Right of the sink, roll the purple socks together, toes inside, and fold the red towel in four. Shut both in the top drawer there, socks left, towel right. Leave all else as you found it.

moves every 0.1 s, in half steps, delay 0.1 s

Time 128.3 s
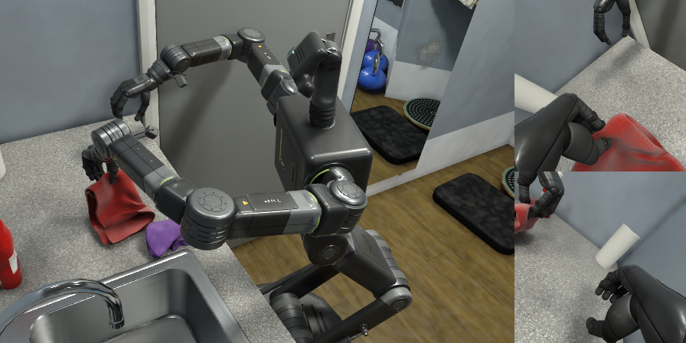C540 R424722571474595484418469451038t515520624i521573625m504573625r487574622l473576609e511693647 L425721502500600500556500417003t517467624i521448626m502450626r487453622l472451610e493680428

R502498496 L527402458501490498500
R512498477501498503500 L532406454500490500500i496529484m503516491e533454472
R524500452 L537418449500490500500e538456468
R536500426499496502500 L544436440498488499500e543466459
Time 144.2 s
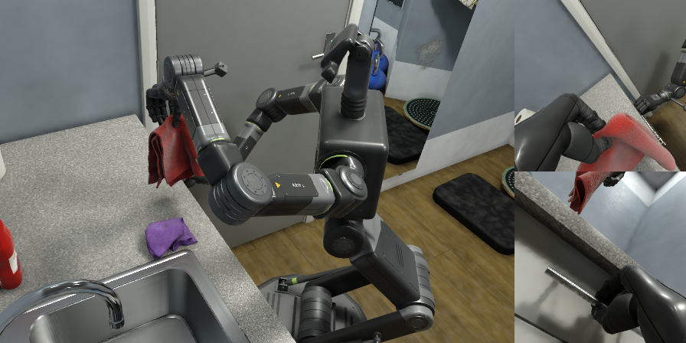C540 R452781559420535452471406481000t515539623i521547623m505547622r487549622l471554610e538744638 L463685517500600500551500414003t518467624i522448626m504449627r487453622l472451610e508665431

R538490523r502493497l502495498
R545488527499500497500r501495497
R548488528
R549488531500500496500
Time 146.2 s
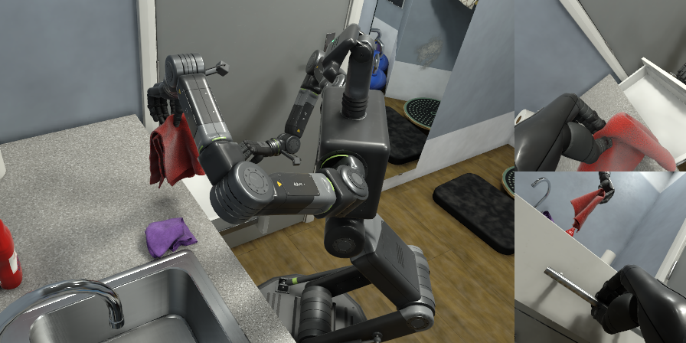C540 R509782594430557457451418470000t515539623i520547623m504545621r488546621l472553610e579717666 L464685518500600500551500414003t518467624i522448626m504449627r487453622l472451610e508665432

Rr501498498l502495498
hold
Rr501496498
Rr500497499
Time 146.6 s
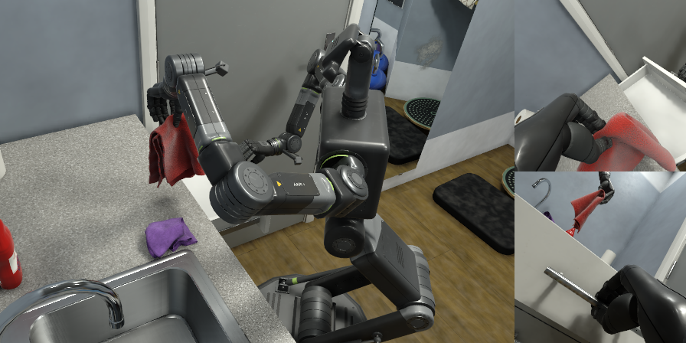C540 R510782594430557457451418470000t515539623i520546623m504545621r488546620l472553610e580716666 L464685518500600500551500414003t518467624i522448626m504449627r487453622l472451610e508665432

Rl501496499
L507500504
Rr501499499 L519508524
Rr501499500 L535518549
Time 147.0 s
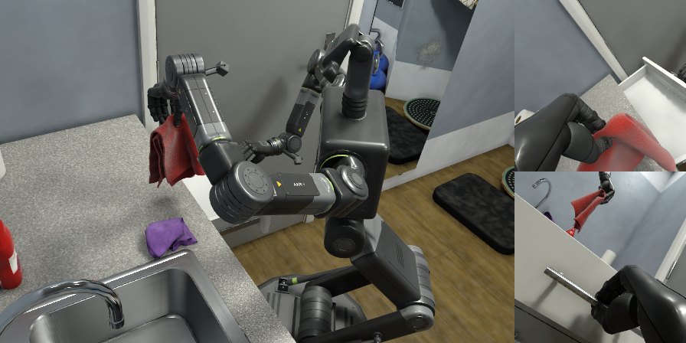C540 R510782594430557457451418469000t515539623i520546623m504545621r487546621l472553610e580716666 L464685519500600500551500414003t518467624i522448626m504449627r487453622l472451610e508665432

Rr501498499l502495498 L549526570500498500500
L556532581e486480538
Rr500497498 L559538584500498500500e484478546
L554544581e481482551
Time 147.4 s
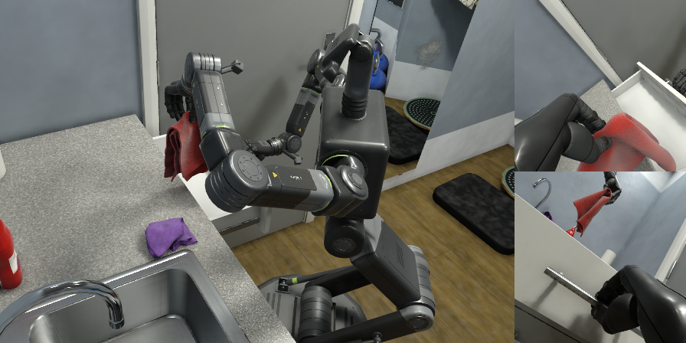C540 R510782594430557457451418469000t515539623i520546623m504545621r488546621l472553610e580716666 L474692533500600500552500415003t518467624i522448626m504449627r487453622l472451610e505663437

L545558577500498500500e479490552
Rr501499500 L532572567
L521586557
L514596551502502501500
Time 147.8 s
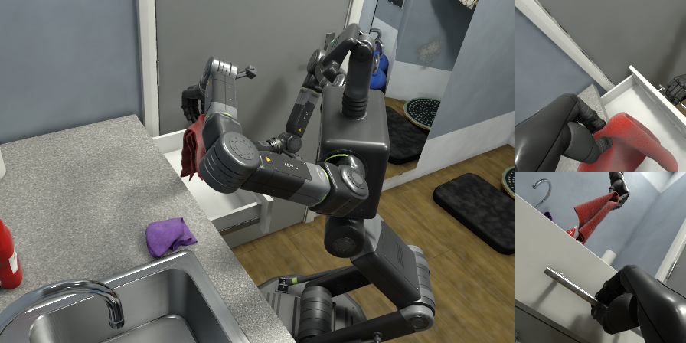C540 R510782594430557457451418469000t515539623i520547623m504545621r488546621l472553610e580716666 L482705549500600499553499415003t518467624i522448626m504449627r487453622l472451610e501661448

Rr500498499 L511600547e471528546
L508600548e471530553
L501592548502502501500e471538557
L492588548e472544555
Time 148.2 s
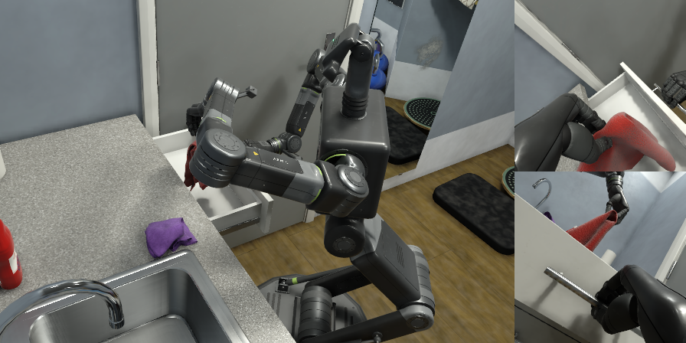C540 R510782594430557457451418469000t515539623i520546623m504545621r488546621l472553610e580716666 L483726559500600500552500415003t518467624i522448626m504449627r487453622l472451610e495666458

L483580548505500503500e475548555
L478576549504500505500e477546551
L473572549506500506500e481552551
L471574550505500503500e484554550
